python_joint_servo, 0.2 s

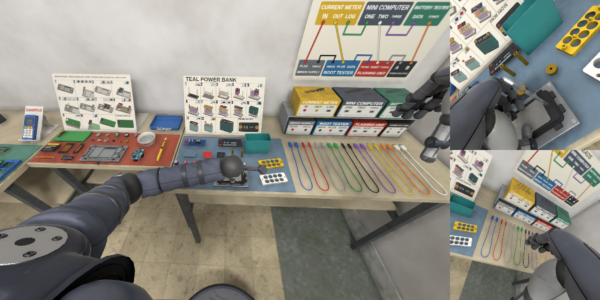R joints 113 53 -69 120 -93 102 -114, 445 -193 440, 0 0 -100, 100 0 0, 96, tips 15 -12 123, 21 106 124, 4 106 125, -13 107 122, -28 104 102. L joints 42 32 -64 103 15 -88 74, 542 145 20, -1 4 -100, -96 -28 0, 12, tips 17 -28 106, 18 -66 107, 6 -43 74, -10 -40 66, -21 -39 60. Torso joints 759. Base. Camera 126 28 620, 66 24 -71, 34 -94 0
right.servo_j([1.971, 0.918, -1.210, 2.099, -1.618, 1.786, -1.993])
right.gripper.move(0.096)
right.move_thumb(0.015, -0.012, 0.123)
right.move_index(0.021, 0.106, 0.124)
right.move_middle(0.004, 0.106, 0.125)
right.move_ring(-0.013, 0.107, 0.122)
right.move_little(-0.028, 0.104, 0.102)
left.servo_j([0.741, 0.552, -1.114, 1.804, 0.260, -1.543, 1.300])
left.gripper.move(0.012)
left.move_thumb(0.017, -0.028, 0.106)
left.move_index(0.018, -0.066, 0.107)
left.move_middle(0.006, -0.043, 0.074)
left.move_ring(-0.010, -0.040, 0.066)
left.move_little(-0.021, -0.039, 0.060)
torso.move(0.759)
base.move(0.000, 0.000, 0.000)

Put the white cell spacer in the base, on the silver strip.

left.servo_j([0.781, 0.558, -1.089, 1.858, 0.302, -1.614, 1.283])
left.gripper.move(0.020)
left.move_thumb(0.016, -0.019, 0.107)
left.move_index(0.016, -0.075, 0.108)
left.move_middle(0.007, -0.043, 0.074)
left.move_ring(-0.010, -0.041, 0.066)
left.move_little(-0.020, -0.039, 0.060)
